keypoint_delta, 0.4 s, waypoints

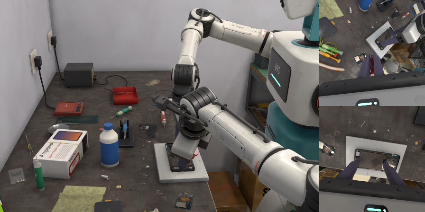R 74 607 1003, 0 100 -2, -10 2 100, 83. L 72 519 826, -5 84 54, 42 -47 77, 11. Base. Camera 646, 0 41 91, 100 -1 0

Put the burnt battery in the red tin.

R499502497502501492500499514 L500500500495506492504495509 B500500500
